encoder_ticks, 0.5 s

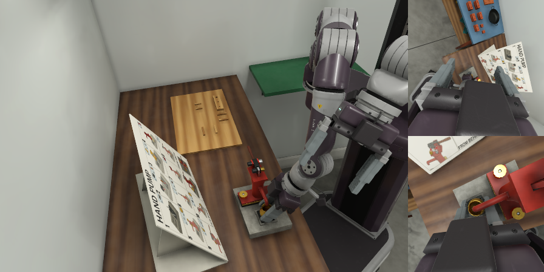R joints -33 35 39 80 -61 34 129, 487 -45 55, 38 -33 -86, -66 -75 0, 38. L joints -9 7 0 109 0 30 41, 513 117 374, 56 -9 -82, 42 -83 38, 94. Torso joints 690. Base. Camera 909 292 815, -43 -62 -66, -77 63 -8
1677,2443,2491,2953,1352,2430,3510,38,1945,2125,2046,3289,2049,2385,2519,94,690,0,0,2048

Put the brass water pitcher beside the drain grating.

1674,2442,2491,2955,1355,2431,3510,53,1945,2125,2046,3289,2049,2385,2519,94,690,0,0,2048
